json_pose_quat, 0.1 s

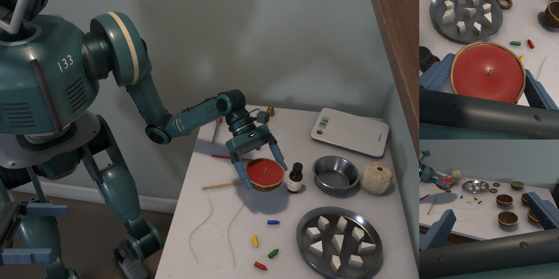R 418 -102 256, 51 85 -12, 84 -47 27, 110. L 437 396 106, 79 -3 -61, -5 -100 -1, 98. Camera 917 -108 849, -61 42 -67, 57 82 0
{"right": {"position": [0.418, -0.102, 0.256], "rotation": [0.248, -0.594, -0.454, -0.617], "gripper": 0.110}, "left": {"position": [0.437, 0.396, 0.106], "rotation": [0.007, 0.897, -0.024, 0.442], "gripper": 0.098}}

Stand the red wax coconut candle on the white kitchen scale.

{"right": {"position": [0.418, -0.102, 0.255]}, "left": {"position": [0.436, 0.413, 0.153], "rotation": [-0.014, 0.897, 0.019, 0.442], "gripper": 0.088}}
